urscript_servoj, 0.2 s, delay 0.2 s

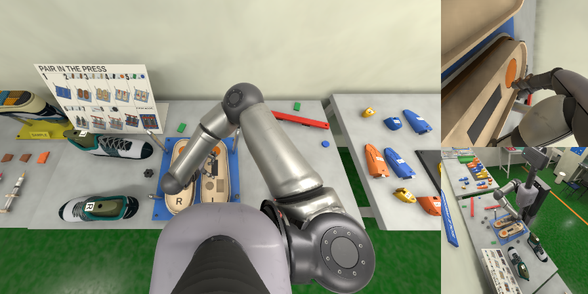R joints 97 -18 56 114 -102 -107 123, 284 29 865, -2 -65 -76, 100 -5 2, 79, tips 13 -6 105, 21 87 105, 6 85 106, -8 34 55. Torso joints 793. Base. Head 0 66. Camera 110 0 1442, 41 0 -91, 0 -100 0
servoj([1.6986, -0.3144, 0.9692, 1.9926, -1.7875, -1.8687, 2.1435])
rq_move(5)
set_thumb([0.013, -0.006, 0.105])
set_index([0.021, 0.087, 0.105])
set_middle([0.006, 0.085, 0.106])
set_ring([-0.008, 0.034, 0.055])
set_torso([0.793])
set_base([0.000, 0.000, 0.0000])
set_head([0.0002, 1.1505])

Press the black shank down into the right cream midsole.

servoj([1.7673, -0.2347, 1.1039, 2.0923, -1.8656, -1.7695, 2.2246])
rq_move(13)
set_thumb([0.013, -0.005, 0.105])
set_index([0.020, 0.085, 0.105])
set_ring([-0.008, 0.034, 0.056])
set_base([0.000, 0.000, 0.0003])
set_head([0.0018, 1.1496])
